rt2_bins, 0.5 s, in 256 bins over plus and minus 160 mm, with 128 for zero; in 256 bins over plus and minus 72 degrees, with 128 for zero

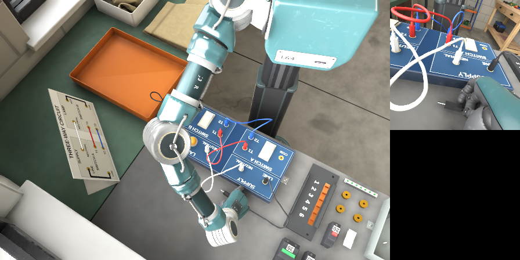R 360 -107 -1, -21 -28 -94, -81 59 0, 29, tips 16 17 108, 16 77 109, 6 44 74, -10 40 66, -21 39 59. Base. Camera 634 -103 1113, -41 -13 -90, -21 98 -5

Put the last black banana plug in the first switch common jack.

0 128 127 128 128 128 128 192 129 126 127 129 129 127 128 128 129 128 128 129 128 128 129 128 128 128
